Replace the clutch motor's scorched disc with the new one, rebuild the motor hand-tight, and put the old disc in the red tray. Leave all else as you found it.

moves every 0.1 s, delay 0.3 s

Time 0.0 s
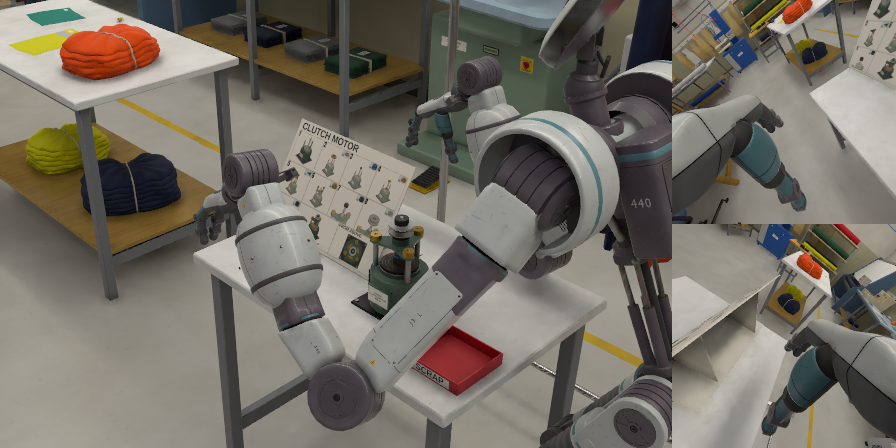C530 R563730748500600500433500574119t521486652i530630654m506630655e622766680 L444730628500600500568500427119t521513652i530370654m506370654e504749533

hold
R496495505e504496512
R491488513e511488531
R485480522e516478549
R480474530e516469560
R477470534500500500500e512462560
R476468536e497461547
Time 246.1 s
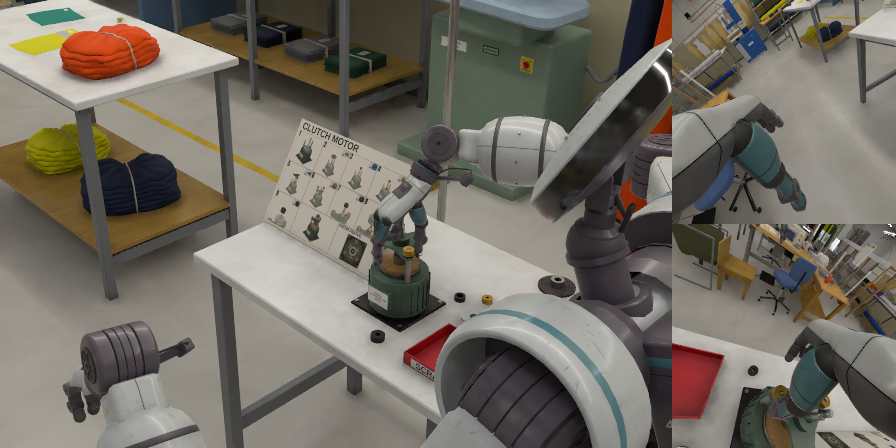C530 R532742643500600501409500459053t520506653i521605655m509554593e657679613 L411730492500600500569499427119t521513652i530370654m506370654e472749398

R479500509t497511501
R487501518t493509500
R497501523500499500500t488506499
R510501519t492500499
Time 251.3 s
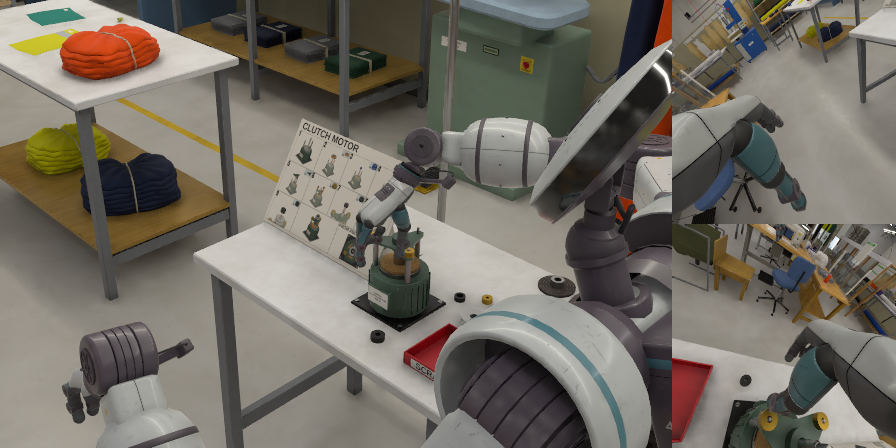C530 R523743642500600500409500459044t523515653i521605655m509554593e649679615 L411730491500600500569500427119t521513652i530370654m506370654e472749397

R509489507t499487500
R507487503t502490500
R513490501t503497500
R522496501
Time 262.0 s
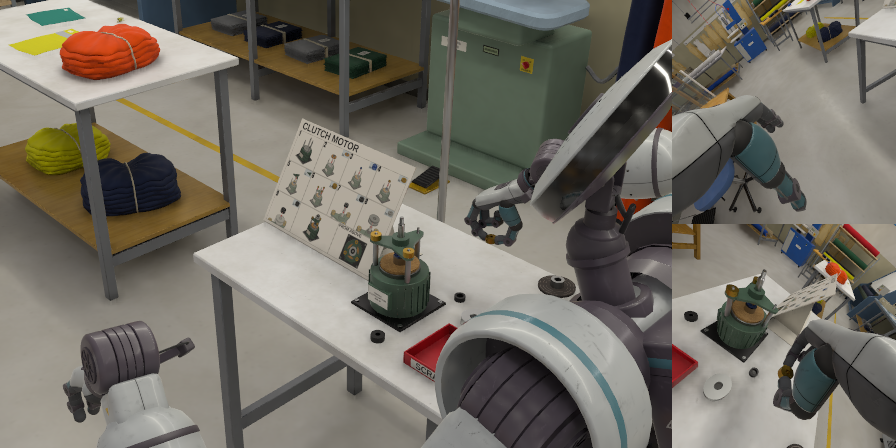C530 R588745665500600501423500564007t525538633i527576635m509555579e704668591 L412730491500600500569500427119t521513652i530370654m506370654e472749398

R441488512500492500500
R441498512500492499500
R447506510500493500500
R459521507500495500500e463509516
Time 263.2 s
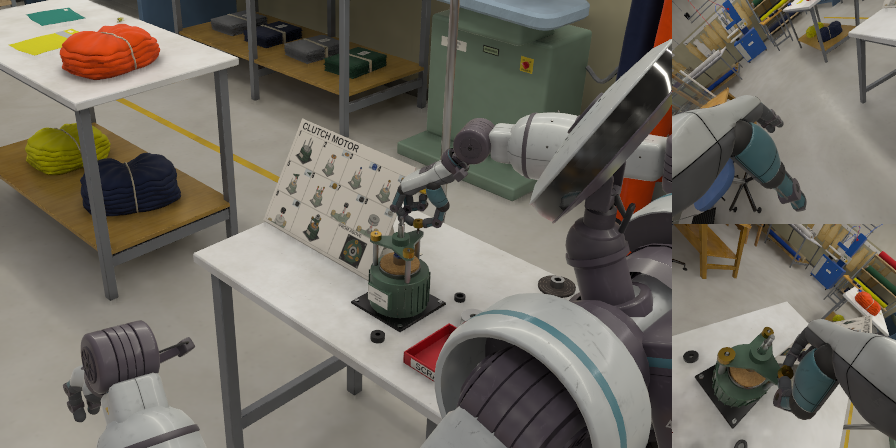C530 R547743673500600500410500543007t525538633i527576635m509555579e670676609 L412730492500600500569500427119t521513652i530370654m506370654e472749398

R499506500
R499507500
R499506500
R499504499
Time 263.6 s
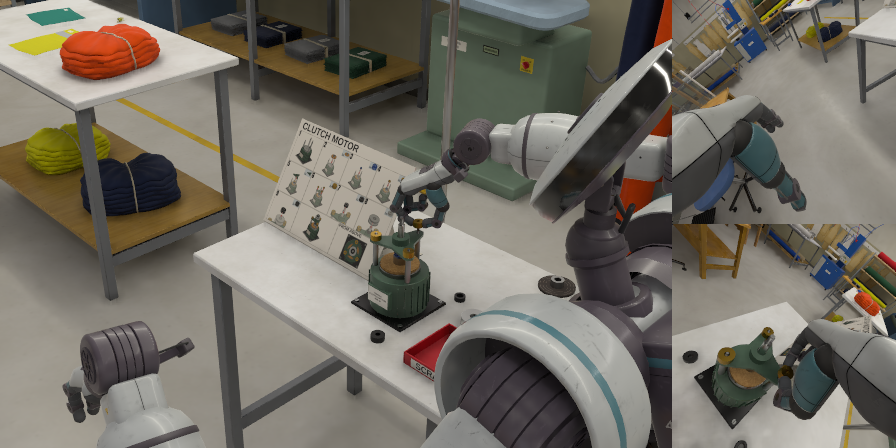C530 R547743673500600500410500543007t525538633i527576635m509555579e670676609 L412730491500600500569500427119t521513652i530370654m506370654e472749398

hold
hold
R499503500
R499506500
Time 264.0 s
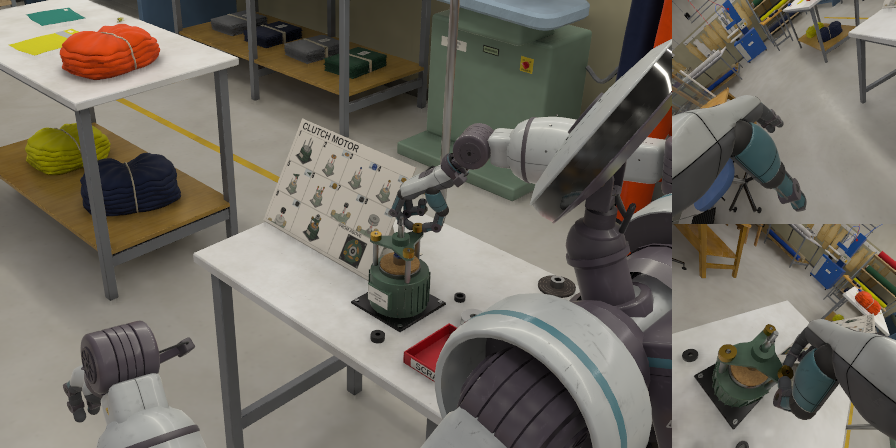C530 R547745673500600500410500543007t525538633i527576635m509555579e670677609 L412730492500600500569500427119t521513652i530370654m506370654e472749398

R499506500
R499504500500502500500
R500504500500513499500
R500504499500525499500e503508498
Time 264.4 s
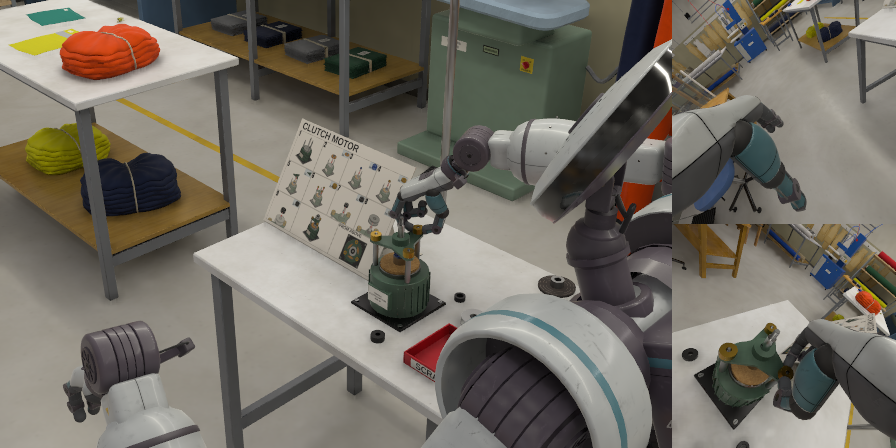C530 R547747673500600500410500543008t524537633i527576635m509555579e670677609 L412730492500600500569500427119t521513652i530370654m506370654e472749398

R501504499501531499500e501518497
R501504499501535499500e496527497
R500504499500541499500e487535498
R500503499500539499500e482533499
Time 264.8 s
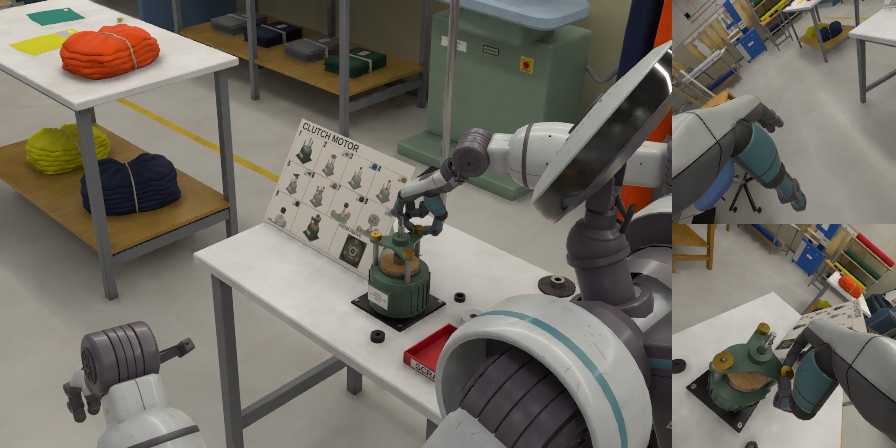C530 R547747673499600500422500563008t524537633i527576634m509555579e671678609 L412730491500600500569500427119t521513652i530370654m506370654e472749398

R500503499501524499500
hold
hold
hold
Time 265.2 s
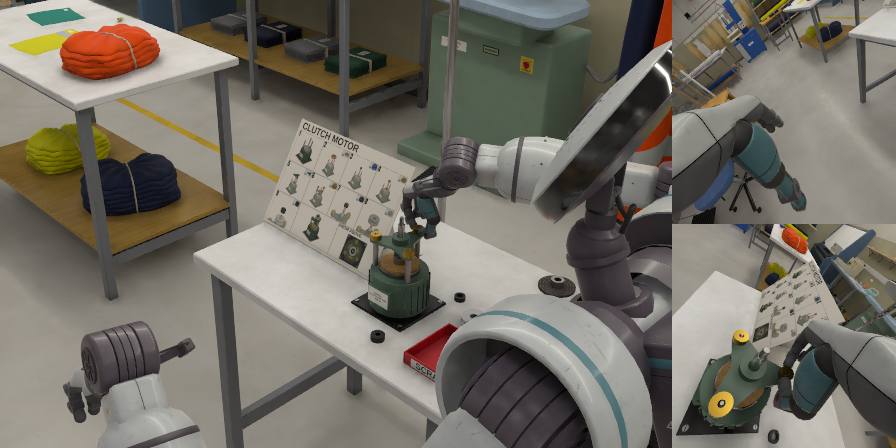C530 R548747672499600500463500593008t524537633i527576634m509555579e667690608 L412730491500600500569500427119t521513652i530370654m506370654e472749398

Rt501506498i501493497
Rt500502500i500498500
Rt500499500i500501500
hold
R500500500499497500500t500499500i500501500
R500496500499493500500t500499500i500501500
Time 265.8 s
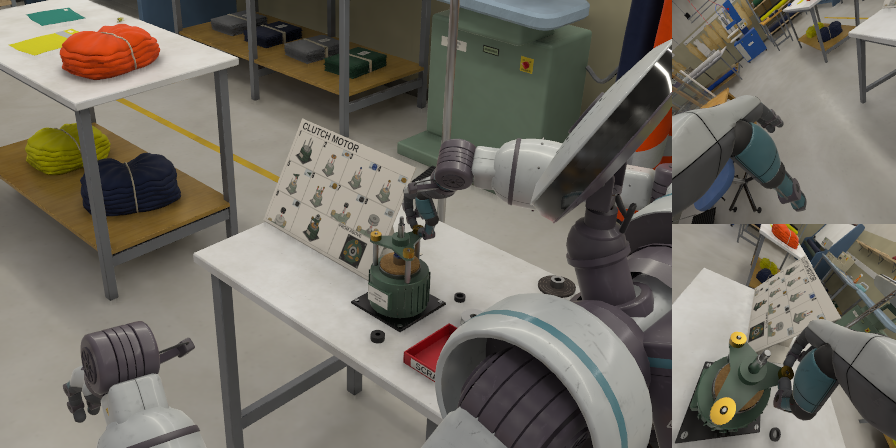C530 R548747672500600501466499594008t524537633i527576634m509555579e666691608 L412730491500600500569500427119t521513652i530370654m506370654e472749398

R500493500500492500500t500496500i499504500
R500493500500491500500t501492501i499509500m500499505
R500494500500491500500t500490500i498511500m500499508
R501494501500492500500t500490503i498512502m500499509
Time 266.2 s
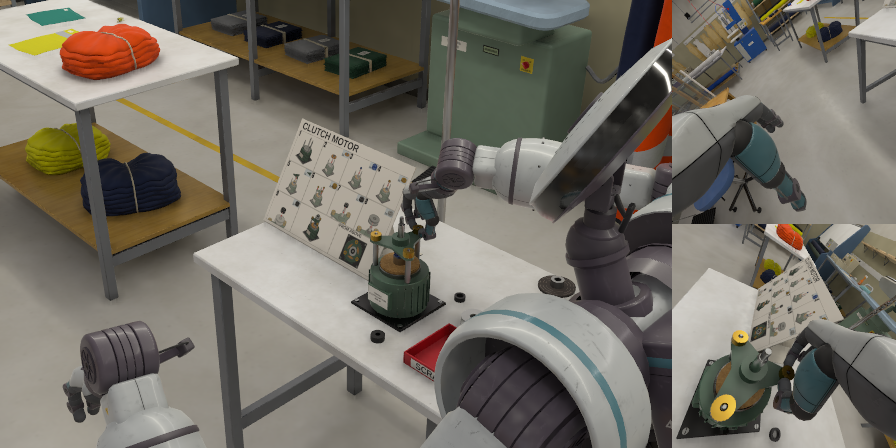C530 R547747672500600500462500592011t524535633i527578635m509555579e667691608 L412730492500600500569500427119t521513652i530370654m506370654e472749398

R500494500500495500500t498490509i497511508m500500508
R500495500t497490514i497511513
R500497499t498492515i498510516m500501503
R500499500t500492511i499503511
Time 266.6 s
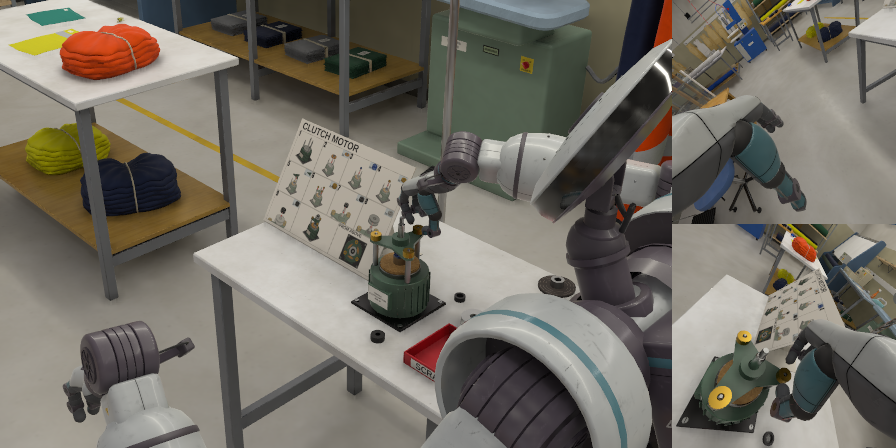C530 R547744672500600500451500587026t524525634i525590635m509554587e669690607 L412730491500600500569500427119t521513652i530370654m506370654e472749398

Rt502496506i500503506m500500501
hold
Rt501500500i500502500
hold
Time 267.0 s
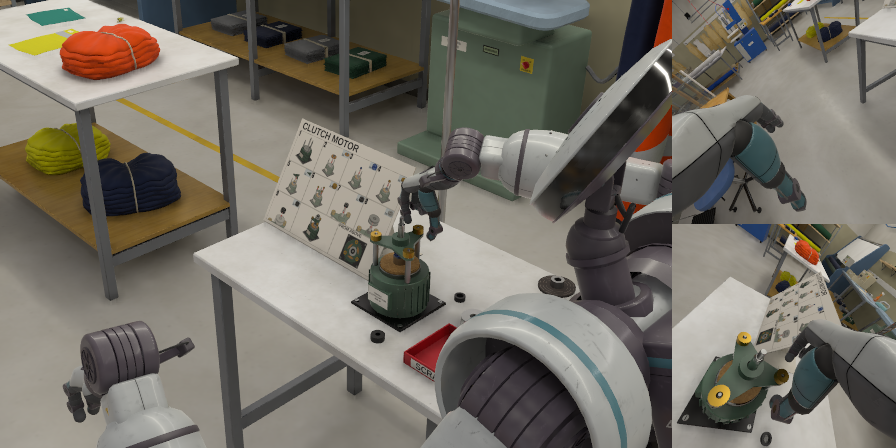C530 R548742672500600500449500586046t521513651i522603653m509554592e669689607 L412730492500600500569500427119t521513652i530370654m506370654e472749398

Rt498499500
hold
R499500501
R492500509
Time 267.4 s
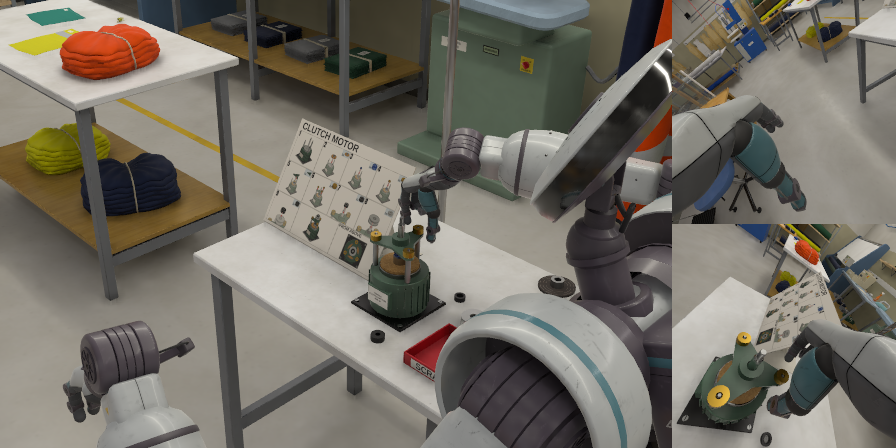C530 R547742672500600500449500586047t523511653i522605655m509554593e669689607 L412730492500600500569500427119t521513652i530370654m506370654e472749398

R484500517
R478500516
R476500511
R480500511
R487500516t501506500
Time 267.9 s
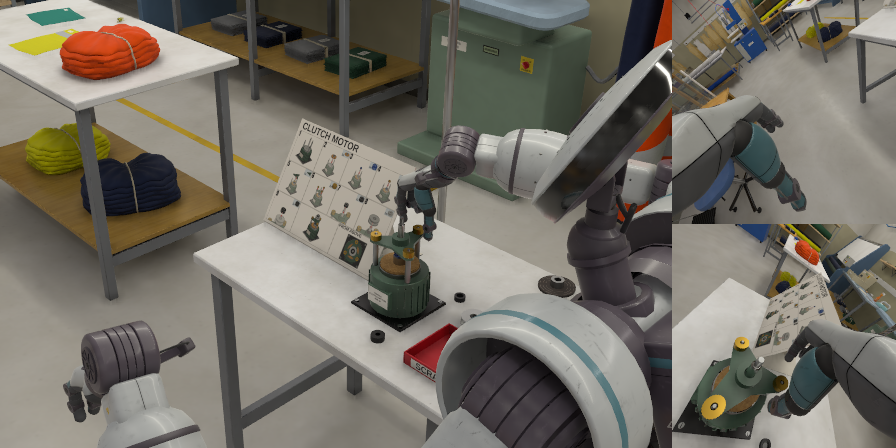C530 R544742675500600500449500586049t521510654i522605654m509554593e665690609 L412730491500600500569500427119t521513652i530370654m506370654e472749398

R498500520t500508499
R508500520t498508499e499495502
R517500514
R522500505t494502500
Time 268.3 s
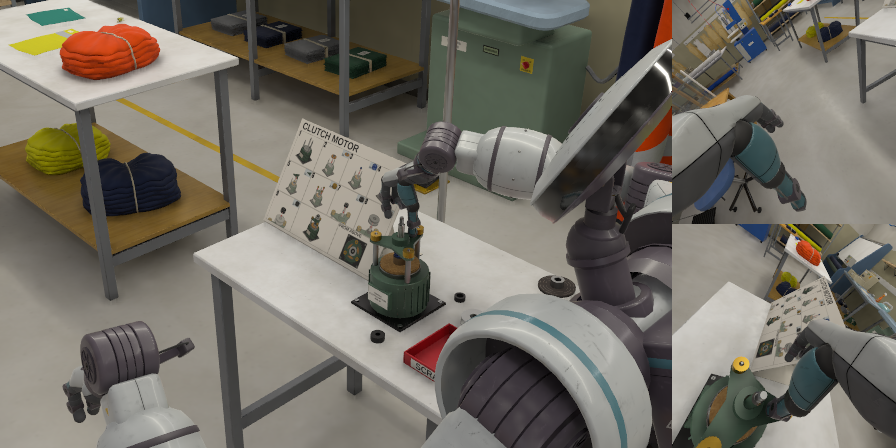C530 R536742680500600500449501586053t523506654i522605654m509554593e655693611 L412730491500600500569500427119t521513652i530370654m506370654e472749398

R521501493t494498500
R516502484t495494500
R504502479t498491500
R494501479t501489501
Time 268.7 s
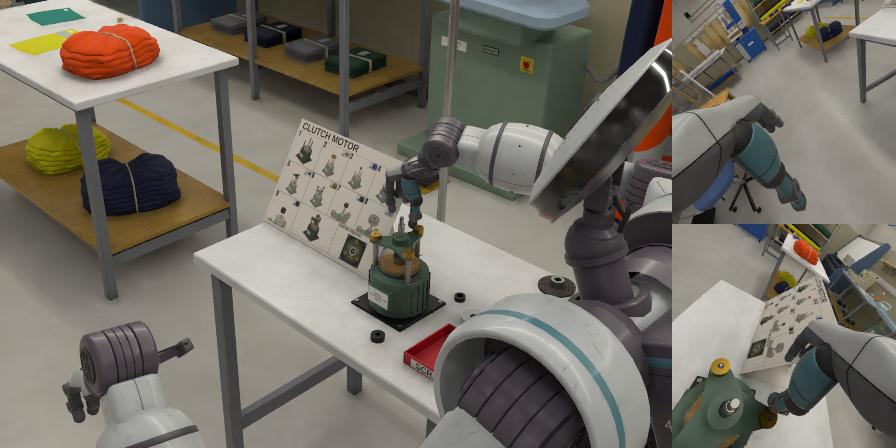C530 R541742686500600500450500586040t524518653i522605654m509554593e657691611 L411730492500600500569499427119t521513652i530370654m506370654e472749398

R483501485t504491501
R478500494t508495501
R479500506t509500501
R486500516t508506501
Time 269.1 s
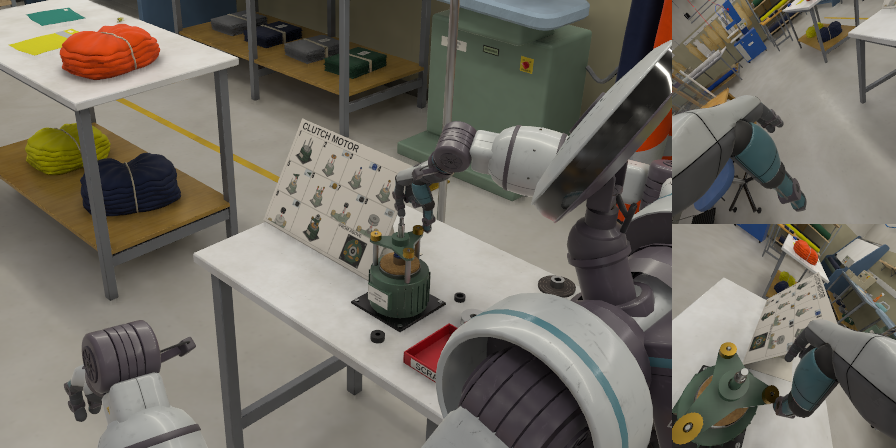C530 R544742680500600500449500586047t514512652i522605654m509554593e663691609 L412730492500600500569500427119t521513652i530370654m506370654e472749398

R497501520t504508500
R508500519t500508500e499496501
R517500512t498507500e510494499
R522501504t493505500
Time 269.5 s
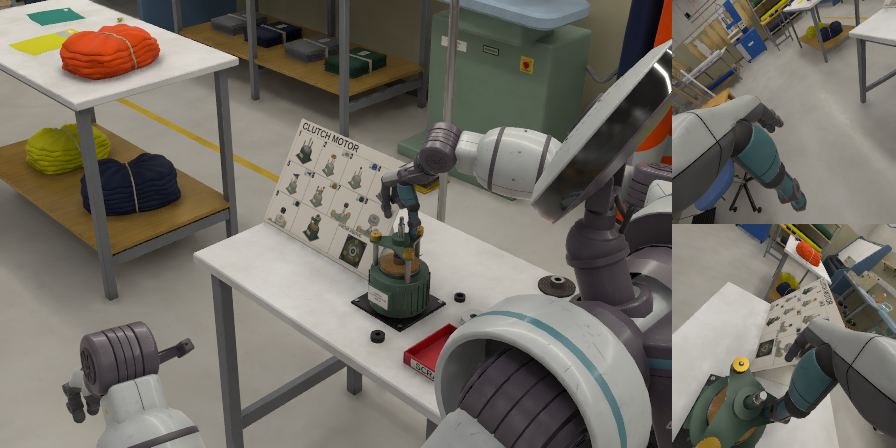C530 R536742681500600500449500586055t524503653i522605654m509554593e655693611 L411730491500600500569500427119t521513652i530370654m506370654e472749398

R521502493t492500500
R516503484t491494500
R505503478t493488500
R494502478t499485500
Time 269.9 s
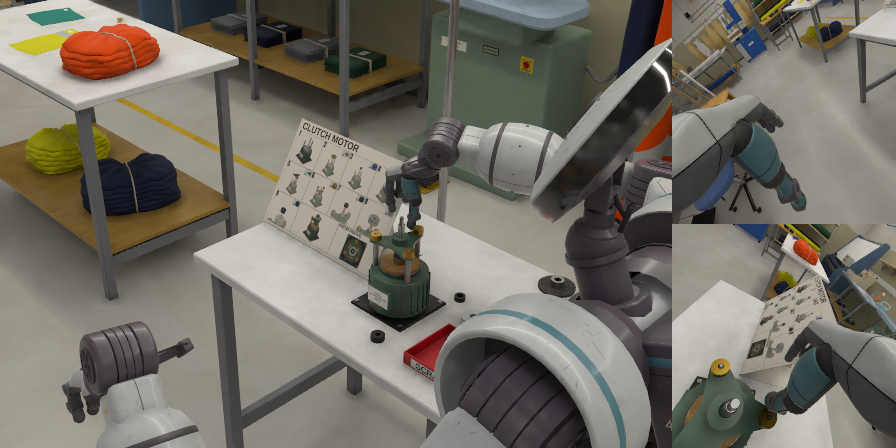C530 R540742686500600500450500586040t528519653i522605654m509554593e657691611 L411730491500600500569499427119t521513652i530370654m506370654e472749398

R483501484t503487500
R478500493t507492500
R479500505t509498501
R486500515t508504501
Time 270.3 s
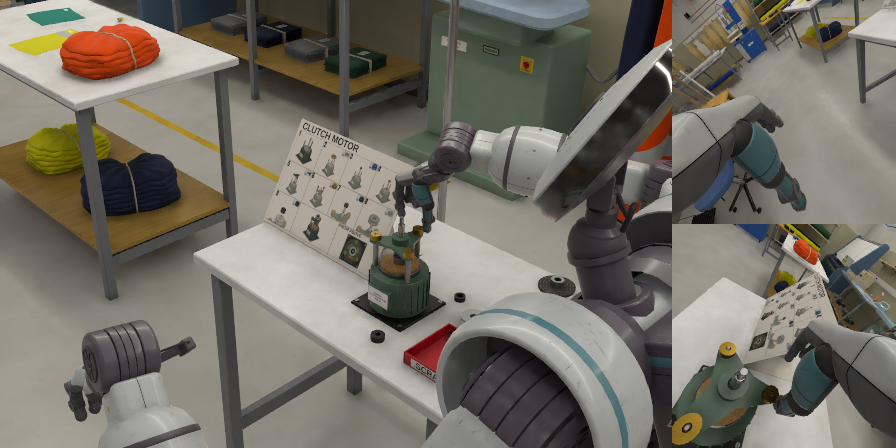C530 R544743680500600500449500586046t513513652i522605654m509554593e663691609 L412730492500600500569500427119t521513652i530370654m506370654e472749398

R497501520t504506501
R507500520t500508500e499497501
R516500513t497508500e510494499
R522501505t492508500
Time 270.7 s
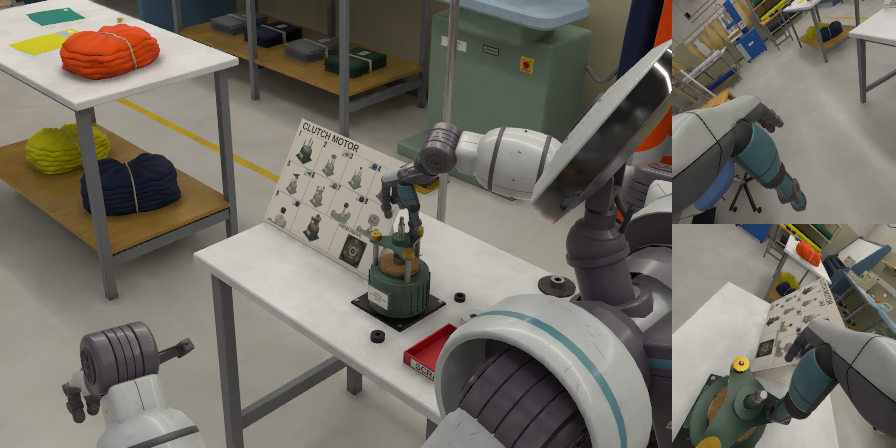C530 R536743680500600500449500586057t524502653i522605654m509554593e655693611 L411730491500600500569500427119t521513652i530370654m506370654e472749397

R523502494t489503500
R518503485t488496500
R507503479t489488500
R498503475t495483500
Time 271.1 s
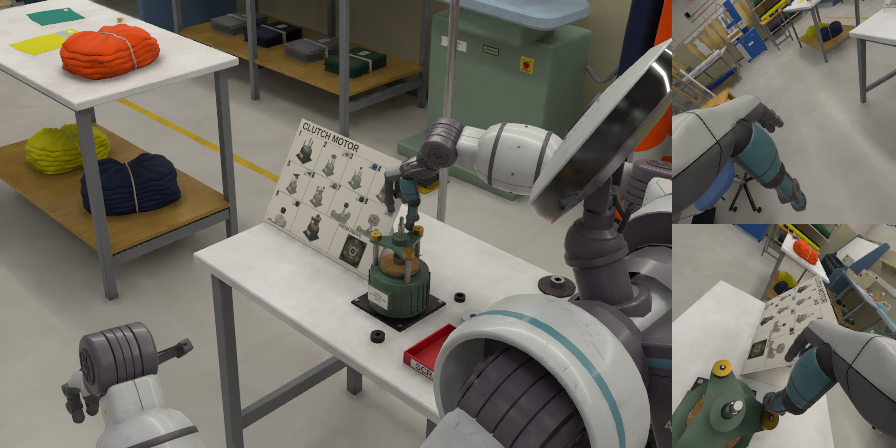C530 R540742686500600500450500587042t530517653i522605654m509554593e657691611 L411730491500600500569500427119t521513652i530370654m506370654e472749398

R502501472t500484500
R511500472t505489500
R513500482t505497501
Rt505503501
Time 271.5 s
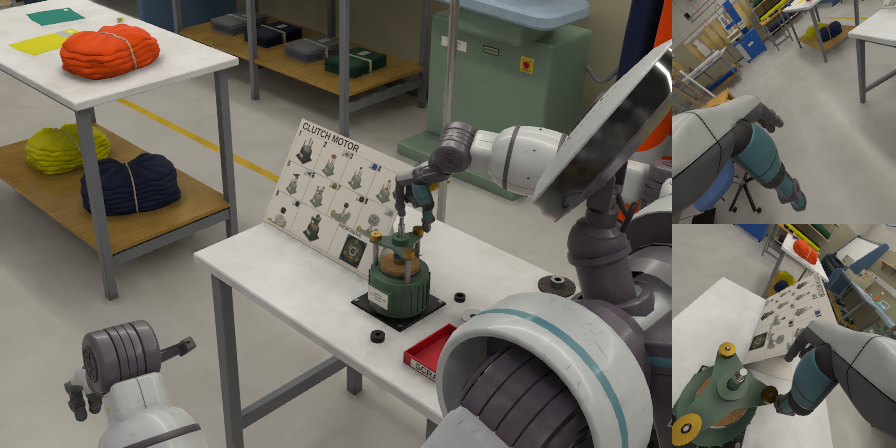C530 R545743680500600500450500586044t513515652i522605654m509554593e663691609 L412730492500600500569500427119t521513652i530370654m506370654e472749398

Rt504505500
Rt502504500
hold
hold
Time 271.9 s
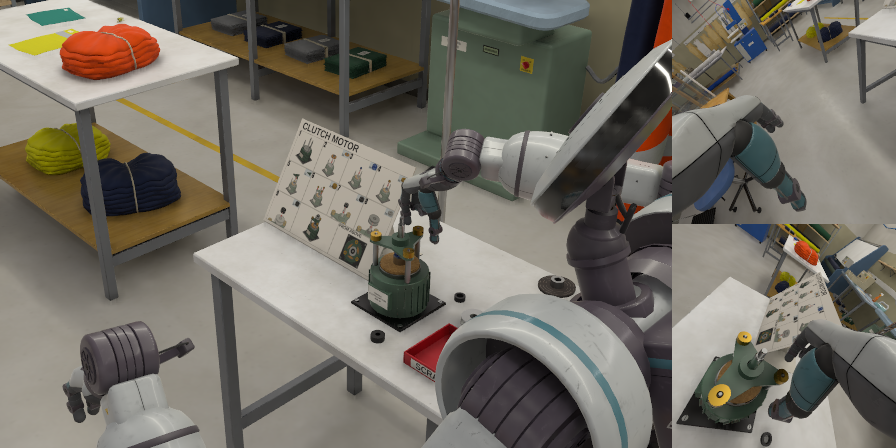C530 R548743672500600501449499586052t519506653i522605654m509554593e669690607 L412730491500600500569500427119t521513652i530370654m506370654e472749398

R501499499
R500499499
hold
hold
